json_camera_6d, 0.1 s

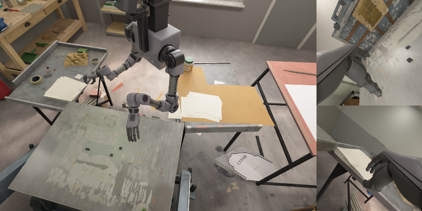R -639 -210 1561, -47 56 68, -88 -23 -42, 29, tips 15 25 124, 22 67 125, 5 70 125, -13 73 122, -34 74 109. L -155 176 1087, 18 79 59, 23 -61 76, 96, tips 15 12 123, 26 -105 124, 5 -106 125, -16 -106 122, -40 -102 103. Base. Camera 1972, 0 -61 -80
{"right": {"position": [-0.639, -0.210, 1.561], "rotation": [0.076, 0.794, -0.603, -0.880, -0.232, -0.415], "gripper": 0.029, "thumb": [0.015, 0.025, 0.124], "index": [0.022, 0.067, 0.125], "middle": [0.005, 0.070, 0.125], "ring": [-0.013, 0.073, 0.122], "little": [-0.034, 0.074, 0.109]}, "left": {"position": [-0.155, 0.176, 1.087], "rotation": [-0.956, -0.002, 0.293, 0.233, -0.612, 0.756], "gripper": 0.096, "thumb": [0.015, 0.012, 0.123], "index": [0.026, -0.105, 0.124], "middle": [0.005, -0.106, 0.125], "ring": [-0.016, -0.106, 0.122], "little": [-0.040, -0.102, 0.103]}, "base": [0.000, 0.000, 0.000]}

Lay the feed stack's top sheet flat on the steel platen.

{"right": {"position": [-0.640, -0.210, 1.564], "rotation": [0.076, 0.794, -0.603, -0.876, -0.236, -0.421], "gripper": 0.036, "thumb": [0.015, 0.021, 0.125], "index": [0.022, 0.072, 0.126], "middle": [0.005, 0.073, 0.125], "ring": [-0.013, 0.073, 0.122], "little": [-0.034, 0.074, 0.109]}, "left": {"position": [-0.154, 0.176, 1.088], "rotation": [-0.956, -0.002, 0.293, 0.233, -0.613, 0.755], "gripper": 0.096, "thumb": [0.015, 0.012, 0.123], "index": [0.026, -0.105, 0.124], "middle": [0.005, -0.106, 0.125], "ring": [-0.016, -0.106, 0.122], "little": [-0.040, -0.102, 0.103]}, "base": [0.000, 0.000, 0.000]}
